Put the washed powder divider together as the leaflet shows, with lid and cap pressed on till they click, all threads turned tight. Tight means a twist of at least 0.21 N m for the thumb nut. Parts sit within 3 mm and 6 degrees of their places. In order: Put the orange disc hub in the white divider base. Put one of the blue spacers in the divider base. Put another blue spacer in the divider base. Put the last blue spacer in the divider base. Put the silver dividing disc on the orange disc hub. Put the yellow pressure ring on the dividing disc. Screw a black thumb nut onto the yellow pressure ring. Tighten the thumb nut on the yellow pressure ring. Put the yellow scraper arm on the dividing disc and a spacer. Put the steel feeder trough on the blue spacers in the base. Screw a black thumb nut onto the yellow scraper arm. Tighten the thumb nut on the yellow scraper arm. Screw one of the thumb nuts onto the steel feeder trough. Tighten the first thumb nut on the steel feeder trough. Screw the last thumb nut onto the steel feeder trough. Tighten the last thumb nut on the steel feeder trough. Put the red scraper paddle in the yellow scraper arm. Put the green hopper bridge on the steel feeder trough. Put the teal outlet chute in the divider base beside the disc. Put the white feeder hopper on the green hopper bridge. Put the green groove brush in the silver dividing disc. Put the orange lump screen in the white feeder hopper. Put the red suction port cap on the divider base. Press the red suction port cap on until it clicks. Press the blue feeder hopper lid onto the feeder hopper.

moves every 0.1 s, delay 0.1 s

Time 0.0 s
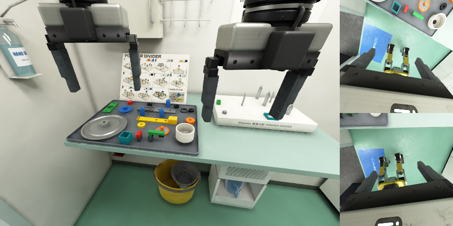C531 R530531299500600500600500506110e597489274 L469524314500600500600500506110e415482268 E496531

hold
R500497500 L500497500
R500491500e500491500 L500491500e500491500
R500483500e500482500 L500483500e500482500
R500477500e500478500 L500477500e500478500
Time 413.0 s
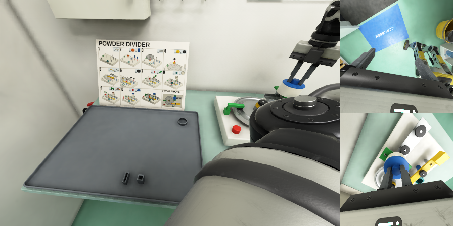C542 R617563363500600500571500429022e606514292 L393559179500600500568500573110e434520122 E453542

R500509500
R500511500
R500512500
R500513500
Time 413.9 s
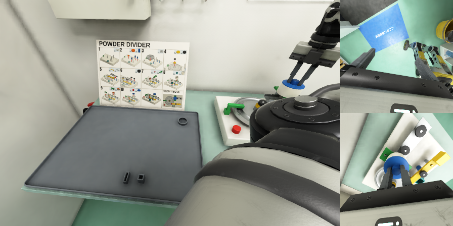C542 R618563363500600501571500429022e606514292 L393559180500600500568500573110e434520123 E453542

hold
hold
R500499500
R499491500
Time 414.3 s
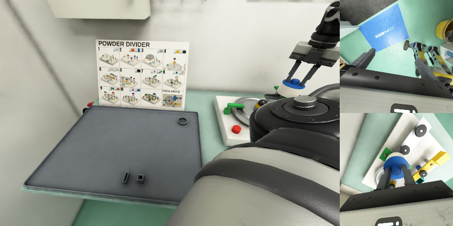C542 R617563362500600500571500429033e606514292 L393559179500600500568500573110e434520122 E453542

R498482498500500500537
R493477492
R487476485499500500500
R481478478
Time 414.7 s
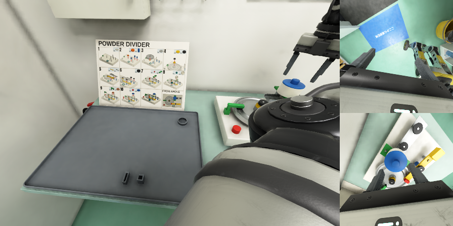C542 R614554359500600499571499429070e606510289 L393559179500600500568500573110e434520122 E453542

R477481475e503495476
R480485477
R485489483
R490493489
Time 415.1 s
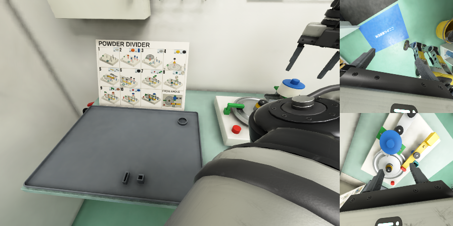C542 R606547350500600499571499429070e606508280 L393559179500600500568500573110e434520122 E453542

R494496493
R497498497
R499499499
hold
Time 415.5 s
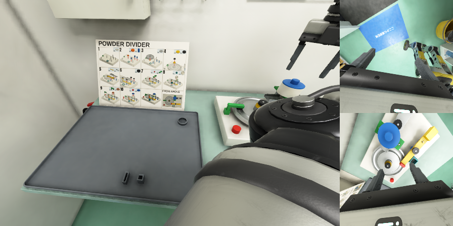C542 R604546348500600499571499429070e606508278 L393559179500600500568500573110e434520122 E453542

hold
hold
hold
hold
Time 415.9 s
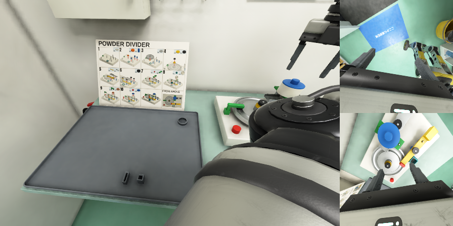C542 R604546348500600499571499429070e606508278 L393559179500600500568500573110e434520122 E453542

hold
hold
hold
hold
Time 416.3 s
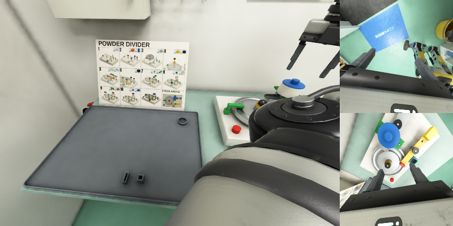C542 R604546348500600499571499429070e606508278 L393559179500600500568500573110e434520122 E453542

done
